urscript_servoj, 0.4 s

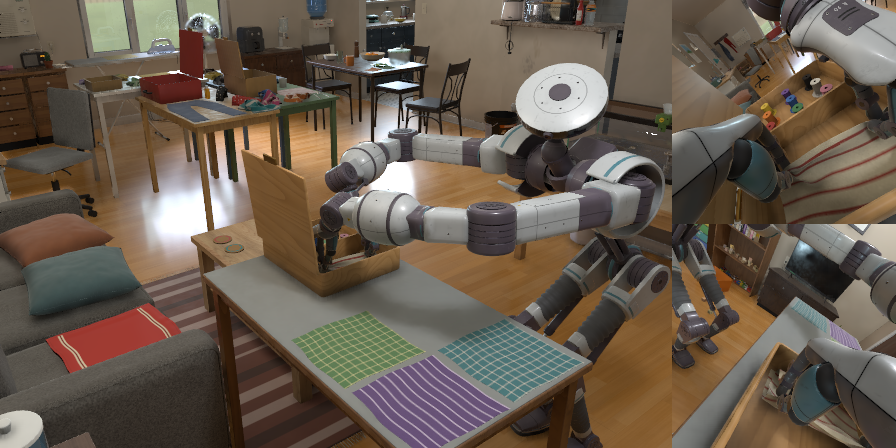R joints 117 68 -81 106 120 -76 -68, 642 -291 57, 0 -1 -100, -21 98 -1, 0, tips 21 54 151, 29 69 154, 6 69 152. L joints 130 7 -98 71 107 -49 -21, 818 -253 59, 1 1 -100, -20 98 0, 0, tips 23 -52 151, 29 -72 154, 6 -72 153. Torso joints 264. Base. Camera 1440 1294 915, -36 -84 -40, -91 41 -3
servoj([2.0403, 1.1786, -1.4126, 1.8446, 2.0920, -1.3205, -1.1887]) # right
rq_move(255) # right
set_thumb([0.021, 0.054, 0.151]) # right
set_index([0.029, 0.069, 0.154]) # right
set_middle([0.006, 0.069, 0.152]) # right
servoj([2.2658, 0.1292, -1.7098, 1.2346, 1.8640, -0.8468, -0.3633]) # left
rq_move(255) # left
set_thumb([0.023, -0.052, 0.151]) # left
set_index([0.029, -0.072, 0.154]) # left
set_middle([0.006, -0.072, 0.153]) # left
set_torso([0.264])
set_base([0.000, 0.000, 0.0000])

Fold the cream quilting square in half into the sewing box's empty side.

servoj([2.0247, 1.1913, -1.4076, 1.8199, 2.0928, -1.3322, -1.2265]) # right
set_thumb([0.024, 0.064, 0.147]) # right
set_index([0.029, 0.058, 0.150]) # right
set_middle([0.006, 0.067, 0.151]) # right
servoj([2.2504, 0.0931, -1.7040, 1.1932, 1.8553, -0.8459, -0.3688]) # left
rq_move(254) # left
set_thumb([0.024, -0.063, 0.147]) # left
set_index([0.030, -0.062, 0.151]) # left
set_middle([0.006, -0.067, 0.152]) # left
